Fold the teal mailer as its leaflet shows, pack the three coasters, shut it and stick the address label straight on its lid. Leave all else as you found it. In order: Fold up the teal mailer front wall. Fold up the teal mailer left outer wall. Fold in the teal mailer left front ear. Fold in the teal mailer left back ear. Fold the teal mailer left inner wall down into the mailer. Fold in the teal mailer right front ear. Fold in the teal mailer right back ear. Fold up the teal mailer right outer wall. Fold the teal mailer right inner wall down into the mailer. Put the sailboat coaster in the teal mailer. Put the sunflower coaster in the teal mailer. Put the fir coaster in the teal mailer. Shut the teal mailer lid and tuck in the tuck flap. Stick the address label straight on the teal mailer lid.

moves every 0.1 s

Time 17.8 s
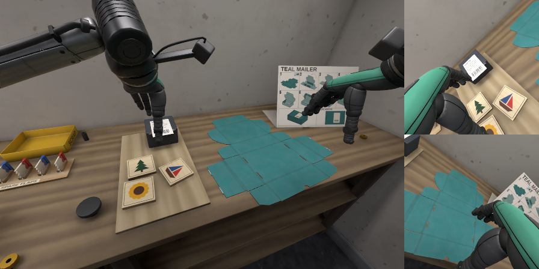C536 R574543326501600501481500598096t515488623i521606624m504606625r487607622l472604602e625511233 L476548329500600500520500402096t515512623i521394624m504394625r487393622l472396602e406523269 E489527

hold
R500497499 L500497500
R500492499e502498501 L500491499e503502501
R500485499e504494503 L500484499501500500500e505501501
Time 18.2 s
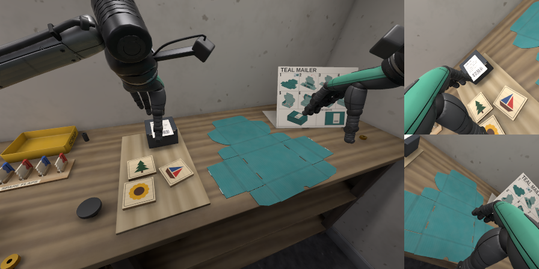C535 R574542326501600501481500598096t515488623i521606624m504606625r487607622l472604602e625512234 L476547330500600500520500402096t515512623i521394624m504394625r487393622l472396602e407525270 E489527

R500478499501500500500e504489503 L501478499e506495499
R500475498e504489505 L500475498e507491499
R500474499e503490507 L500474498e508489499
R500477500e503489506 L500478500e506488498
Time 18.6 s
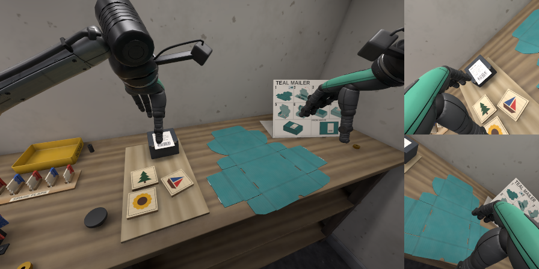C533 R573541330500600501481499598096t515488623i521606624m504606625r487607622l472604602e626518240 L475546333500600501520501402096t515512623i521394624m504394625r487393622l472396602e409532274 E489527

R500480501e502487504 L500480501e505486497
R500481500e502487504 L500481500e504486497
R500481500e502488505 L500480500e504486497
R500479500e502488506 L500479500e505485497
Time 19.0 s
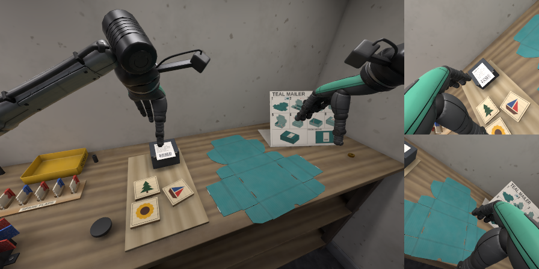C532 R572543333500600501481499598096t515488623i521606624m504606625r487607622l472604602e626523245 L474548337500600501520501402096t515512623i521394624m504394625r487393622l472396602e410536276 E489527

R500478500e501487506 L500478500e505484497
R499477500e501489507 L500478500e505483497
R499478501e500488507 L500479500e505483497
R499477501e500490508 L500477501e505483498
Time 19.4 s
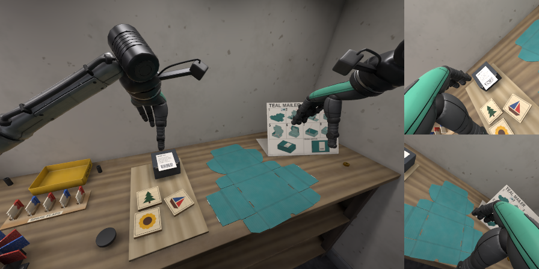C530 R571545337500600501481499598096t515488623i521606624m504606625r487607622l472604602e626529251 L474550340500600501520501402096t515512623i521394624m504394625r487393622l472396602e411540278 E489527

R500479500e500492507 L500480501e505485498
R500481500e499493508 L500480500e505487498
R500479501e499492508 L500480500e506488499
R500482501e499489506 L500482500e506490499
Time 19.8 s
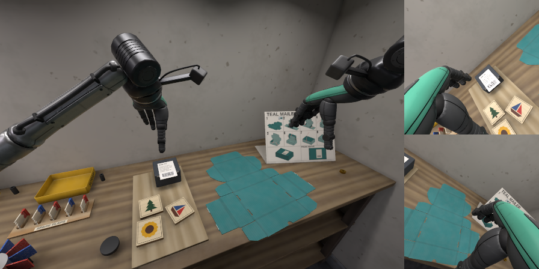C529 R571546339500600501481499598096t515488623i521606624m504606625r487607622l472604602e625535256 L473550342500600501520501402096t515512623i521394624m504394625r487393622l472396602e413544279 E489527

R500487500499500500500e500481498 L500487501e506494499
Re501482495 Le506500499
R499498500
L499502499499500500500
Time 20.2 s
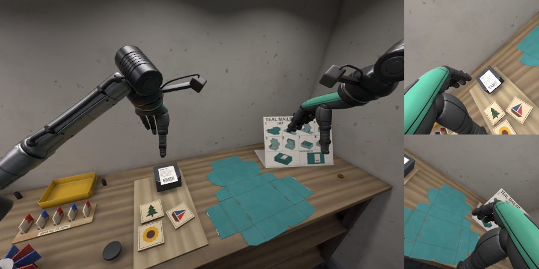C528 R571549340500600500481500598096t515488623i521606624m504606625r487607622l472604602e625534256 L473554343500600501520501402096t515512623i521394624m504394625r487393622l472396602e415548280 E489527

L499499500
hold
hold
E488508
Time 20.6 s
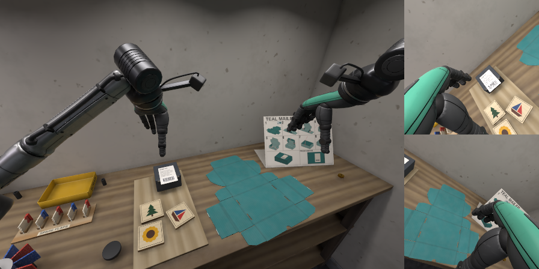C528 R571548340500600500481500598096t515488623i521606624m504606625r487607622l472604602e625535256 L473553343500600500520500402096t515512623i521394624m504394625r487393622l472396602e415548280 E489527

E462525
E431545
E412557
E415555
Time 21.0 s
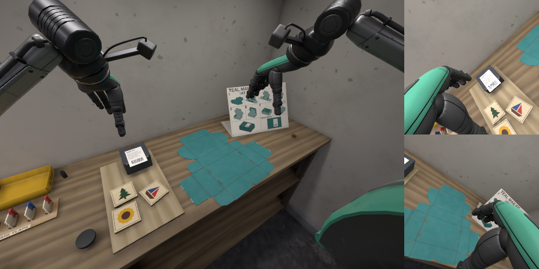C538 R538544356500600500456500590096t515488623i521606624m504606625r487607622l472604602e612530289 L443549333500600500545500411096t515512623i521394624m504394625r487393622l472396602e403543257 E474537

E439539
hold
hold
hold
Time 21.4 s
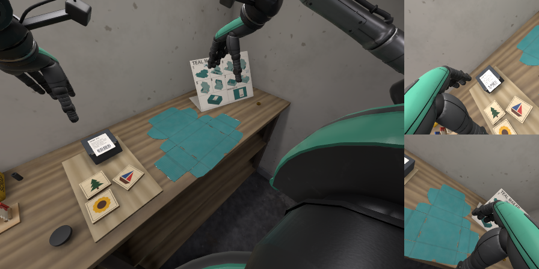C544 R516541361500600500442500582096t515488623i521606624m504606625r487607622l472604602e600528308 L426546324500600500559500419096t515512623i521394624m504394625r487393622l472396602e399541242 E465543

hold
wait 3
L500501500
L500504500500501499500
L500509500500503498500e500513497
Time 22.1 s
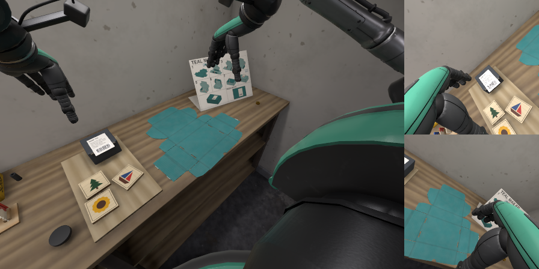C544 R516541361500600500442500582096t515488623i521606624m504606625r487607622l472604602e600528308 L426547324501600500558500419096t515512623i521394624m504394625r487393622l472396602e399541242 E465543

L499515500501504497500e500521494
L499521499501505497500e500525492
L498525498501506496500e500528489
L498530497501507495500e501534485
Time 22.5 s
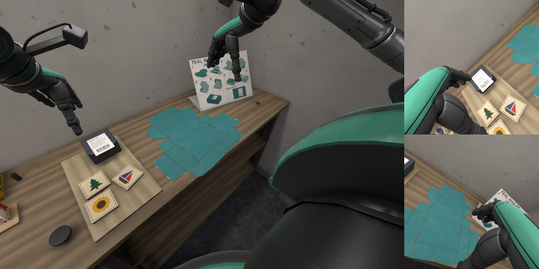C544 R516541361500600500442500582096t515488623i521606624m504606625r487607622l472604602e600528308 L425556323506600501551498414096t515512623i521394624m504394625r487393622l472396602e399551239 E465543

L497534495502508495500e503538481
L495537493503508495500e504540477
L494539490503507496500e506542473
L493541487504506497500e509542469
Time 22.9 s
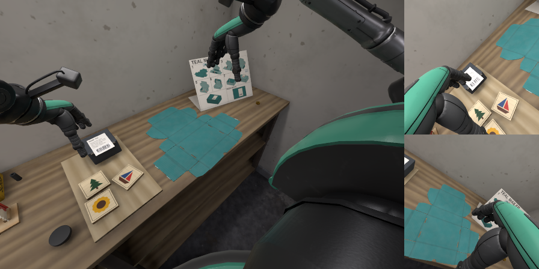C544 R516541361500600500442500582096t515488623i521606624m504606625r487607622l472604602e600528308 L424572320512599504542498409096t515512623i521394624m504394625r487393622l472396602e401566230 E465543

L492542484504506497500e511540465
L491543481504505498500e513538461
L490543478503504500500e515535459
L490541475503503502500e517531457
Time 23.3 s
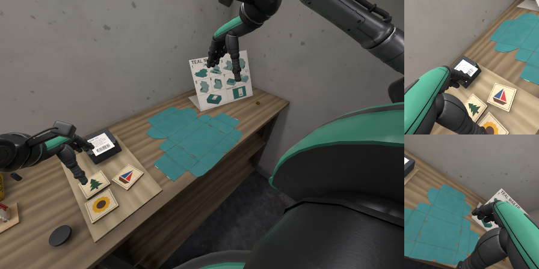C544 R516541361500600500442500582096t515488623i521606624m504606625r487607622l472604602e600528308 L420590312514599508535503406096t515512623i521394624m504394625r487393622l472396602e406582215 E465543

L489539473503503503500e518526456
L489536471502503504500e518521455
L489533470501502505500e518516457
L490530470501502505500e517512459
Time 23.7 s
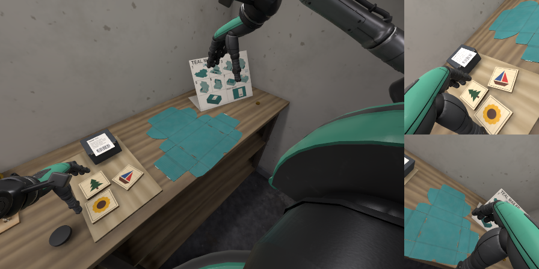C544 R516541361500600500442500582096t515488623i521606624m504606625r487607622l472604602e600528308 L415604301509599511532508405096t515512623i521394624m504394625r487393622l472396602e414592197 E465543

L492526471500502506500e516508462
L493522473500502506500e514505466
L494517476500502506500e512502471
L495515480499501505500e510501476
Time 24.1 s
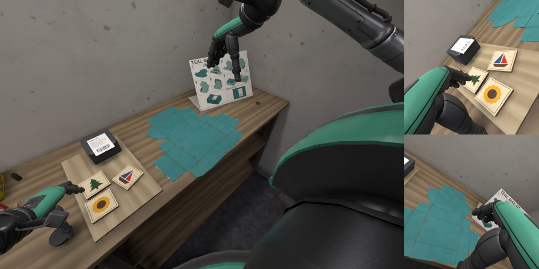C544 R516541361500600500442500582096t515488623i521606624m504606625r487607622l472604602e600528308 L412613290501599511528510405096t515512623i521394624m504394625r487393622l472396602e420594182 E465543

L496510484499501504500e508500482
L497507489499501503500e506500488
L499504494
hold
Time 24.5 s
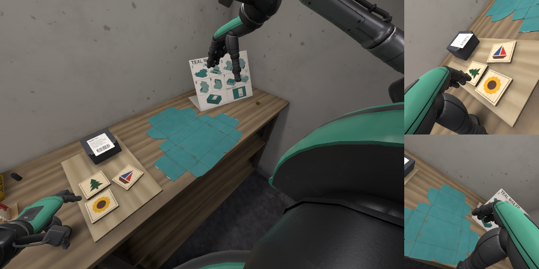C544 R516541361500600500442500582096t515488623i521606624m504606625r487607622l472604602e600528308 L411616286497599510526511404096t515512623i521394624m504394625r487393622l472396602e422594176 E465543

L500500499
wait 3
R498503500500499500500
R494512502500498499500
R487524503501495499500e493515508
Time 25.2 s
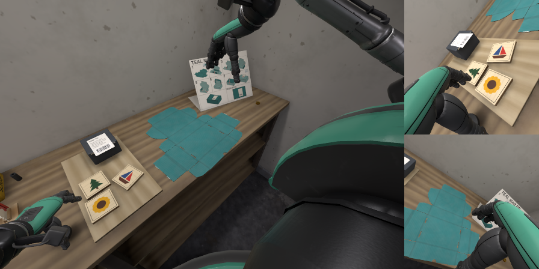C544 R515543362501600501441500581096t515488623i521606624m504606625r487607622l472604602e600529309 L411616286497599510527510404096t515512623i521394624m504394625r487393622l472396602e422594176 E465543

R480537503501493499500e490526510 Le499503501
R474549501501491499500e488536510
R470558497501490499500e483544509
R466565491501488500500e482549504
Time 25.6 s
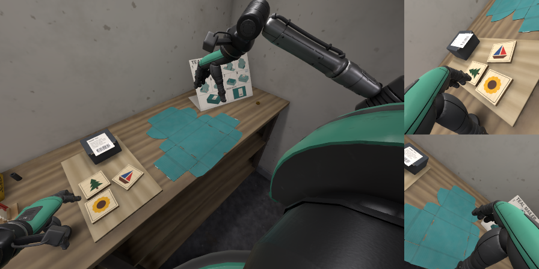C544 R505562362502600502432500573096t515488623i521606624m504606625r487607622l472604602e595543312 L411615286497599510527510404096t515512623i521394624m504394625r487393622l472396602e422594176 E465543

R465570484501488501500e481557497
R466569478502489502500e482560488
R468566472502491503500e483560479
R471561467501493504500e484557471
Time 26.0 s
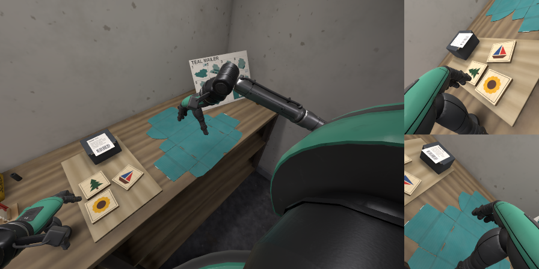C544 R492590354500600504421498562096t515488623i521606624m504606625r487607622l472604602e587566308 L411616286497599510527510404096t515512623i521394624m504394625r487393622l472396602e422594176 E465543

R475553465501494505500e485552465
R480545467502496504500e488544461
R485536470502498504500e489536462
R489527475501499503500e491527465
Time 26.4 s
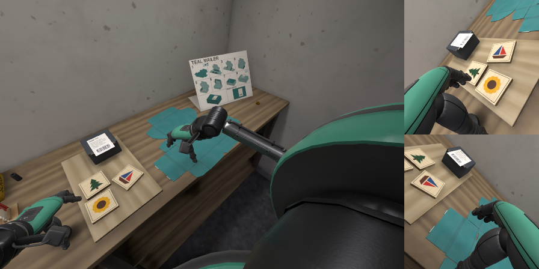C544 R483610341494600505418492557096t515488623i521606624m504606625r487607622l472604602e582585294 L411616286497599510527510404096t515512623i521394624m504394625r487393622l472396602e422594176 E465543

R493520480e493520472
R496512487501500501500e496511481
R498506494e499505490
R499502498e500502497
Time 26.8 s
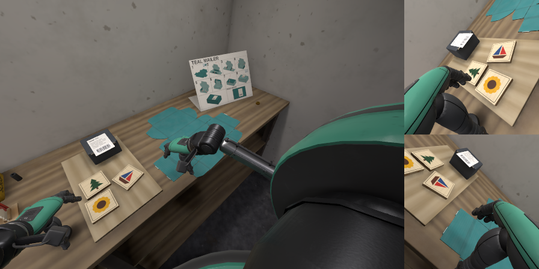C544 R481616335492599506418490556096t515488623i521606624m504606625r487607622l472604602e580591285 L411616286497599510527510404096t515512623i521394624m504394625r487393622l472396602e422594176 E465543

hold
hold
hold
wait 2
B500497501
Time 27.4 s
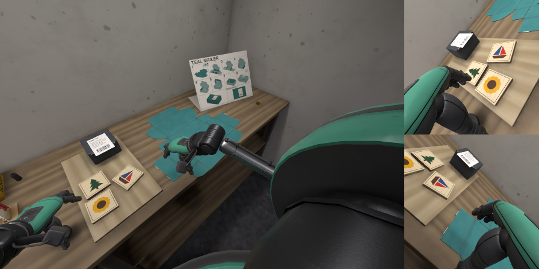C544 R481616335492599506418490556096t515488623i521606624m504606625r487607622l472604602e580591285 L411616286497599510527510404096t515512623i521394624m504394625r487393622l472396602e422594176 E465543

B500492502
B499485503
B499478504
B498472505
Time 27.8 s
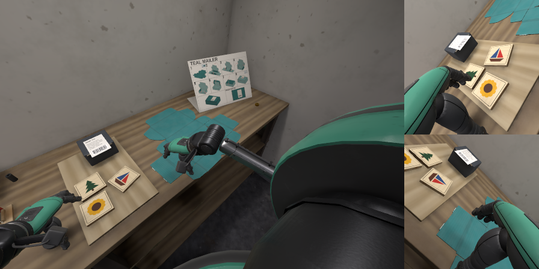C544 R481616335492599506418490556096t515488623i521606624m504606625r487607622l472604602e579591285 L411616286498599510527510404096t515512623i521394624m504394625r487393622l472396602e422594176 E465543

B498467506
B498462507
B499457509
B498452510
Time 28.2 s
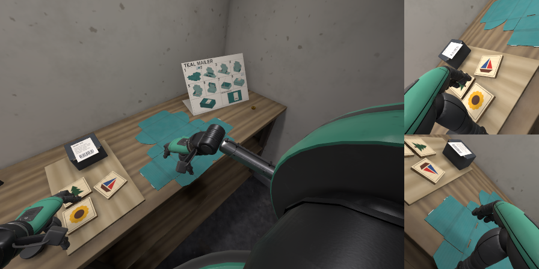C544 R481616335492599506418490556096t515488623i521606624m504606625r487607622l472604602e578591284 L411616286497599510527510404096t515512623i521394624m504394625r487393622l472396602e420594176 E465543

B498449510
B498446510
B498444511
B497442511
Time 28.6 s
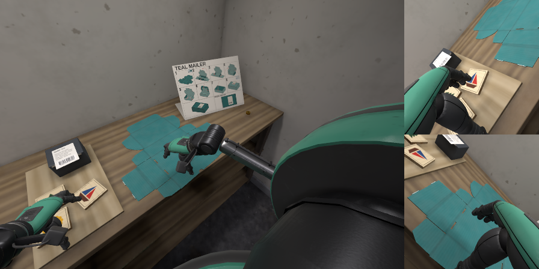C544 R481616335492599506418490556096t515488623i521606624m504606625r487607622l472604602e577591283 L411616286497599510527510404096t515512623i521394624m504394625r487393622l472396602e419594175 E465543

B497441511
B497440511
B498441512
B498442512
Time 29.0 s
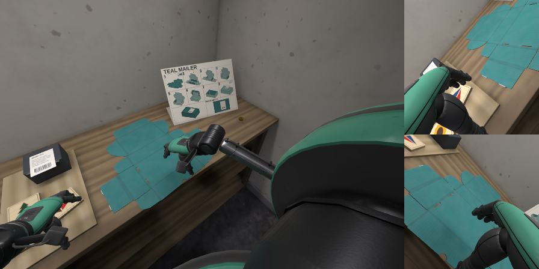C544 R480616335492599506418489556096t515488623i521606624m504606625r487607622l472604602e577591283 L411616286497599510527510404096t515512623i521394624m504394625r487393622l472396602e419594175 E465543

B498444511
B497446510
B498450509
B498454509
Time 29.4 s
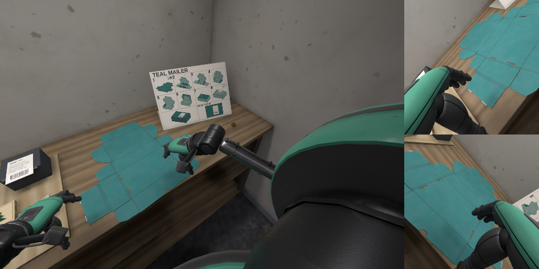C544 R480616335491599506418489556096t515488623i521606624m504606625r487607622l472604602e577591283 L411616286497599510527510404096t515512623i521394624m504394625r487393622l472396602e420594175 E465543

B498459508
B498463507
B499468506
B499474505
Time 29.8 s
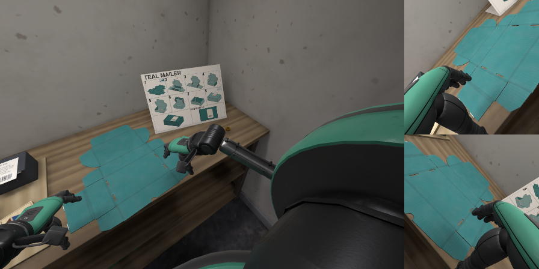C544 R480616335491599506418490556096t515488623i521606624m504606625r487607622l472604602e578591284 L411616286497599510527510404096t515512623i521394624m504394625r487393622l472396602e421594175 E465543

L499500500 B499480504
R499499499500500500500 B499487503
B500493502
hold
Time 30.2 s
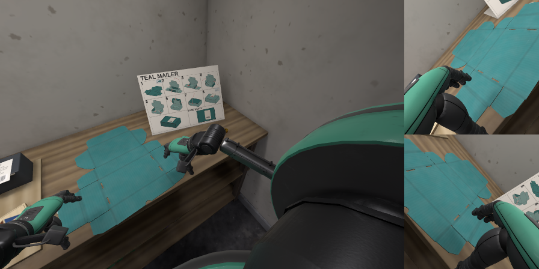C544 R480616335491599506418489556096t515488623i521606624m504606625r487607622l472604602e579590285 L411616286497599510527510404096t515512623i521394624m504394625r487393622l472396602e422594176 E465543

hold
hold
hold
hold
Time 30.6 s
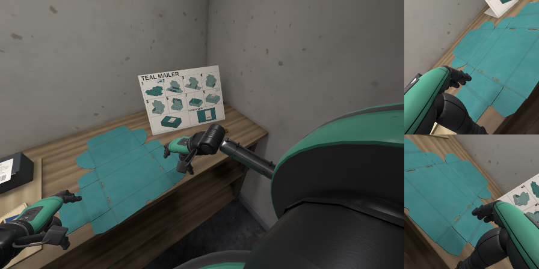C544 R481616335492599506418490556096t515488623i521606624m504606625r487607622l472604602e580590285 L411616286497599510527510404096t515512623i521394624m504394625r487393622l472396602e422594176 E465543

Lt501500500i500499500
Lt520488503i501493497m500496500r500499500
Lt550458495i502483492m500486497r499491497l499498499
Lt558429477i504469479m500466488r498484494l495492495
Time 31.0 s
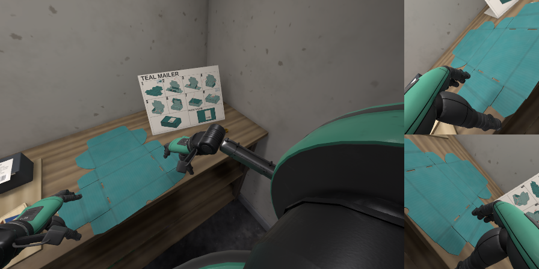C544 R481616335491599506418490556096t515488623i521606624m504606625r487607622l472604602e580590285 L411616286497599510527510404089t551489624i522384620m504384624r487388620l471394602e422594176 E465543

Lt534412458i505470478m500466485r496471483l491486489
Lt494422456m500472482l490486486
Lt479451470i502491491m500485487r498485489l493491490
Lt480479489i500496496m501492492r498491491
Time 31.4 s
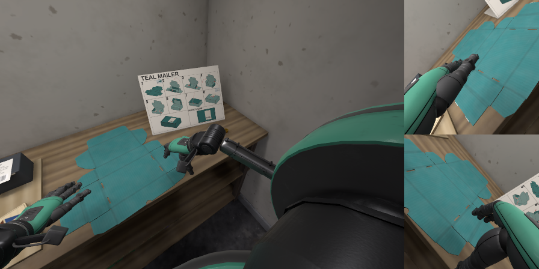C544 R481616335491599506418489556096t515488623i521606624m504606625r487607622l472604602e580590285 L411616286497599510527510404030t562399575i526360602m504349604r483361604l462382591e422594176 E465543

Lt490494498i500497496r499493493l498497496
Rt501500500i500501500 Lt495498500
Rt520512503i501507497m500504500r500501500 Li501497496m500499499
Rt550542495i502517492m500514497r499509497l499502499 Li500499498
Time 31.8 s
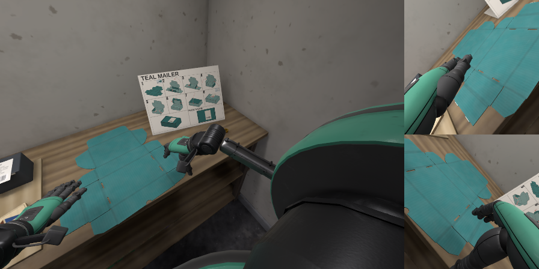C544 R481616335491599506418490556096t527494625i521608623m504609625r487608622l472604602e580590285 L411616286497599510527510404029t555396575i527357597m505347602r482355598l461381590e422594176 E465543

Rt559571477i504532479m500534488r498516493l495508495 Ll500497496
Rt534588458i505530478m500534485r496530483l491514489
Rt494578456m501528482r496523485l490515486
Rm501515487r497519484l493509490
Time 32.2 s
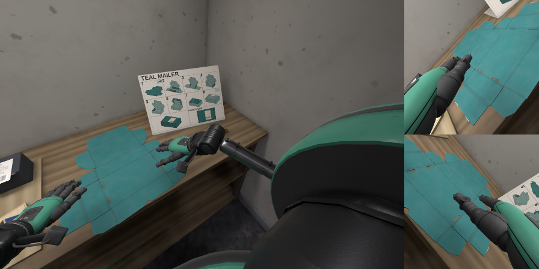C544 R481616335491599506418490556037t571591581i526639602m504648608r483637606l462618591e580590285 L411616286497599510527510404029t555396574i526357597m505346602r482355598l461380589e422594176 E465543

Rt480521488i500504496m500508492r499510490
Rt490507497i500503496l498503496
Ri500503496r500502498 E503501
Rt498501500i500503496 E522507
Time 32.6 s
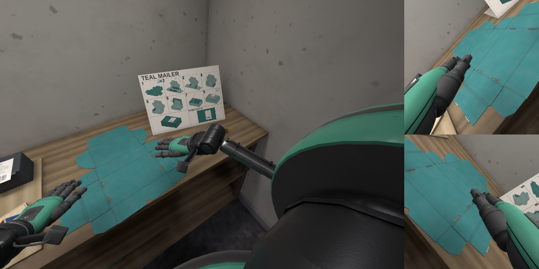C544 R481616335491599506418489557029t556604575i527643598m504653603r483645598l460620589e580590285 L412616286497599510526510404029t555396574i526357597m505346602r482355598l461380589e422594177 E465543

Ri500501498 E552518
Rt501500500l500503497 E585529
E607537
Rt499500500 E610538
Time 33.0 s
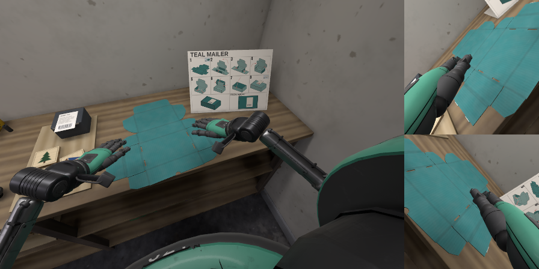C551 R518613337494599509441489580030t557603575i527643597m504653602r483645598l460622587e595588258 L436613314501599510494510401029t555396574i526357597m505346602r482355598l461380589e410591207 E484550

Rt497501500l500502497 E591531
Rl499502497 E558520
Rt499501500
hold
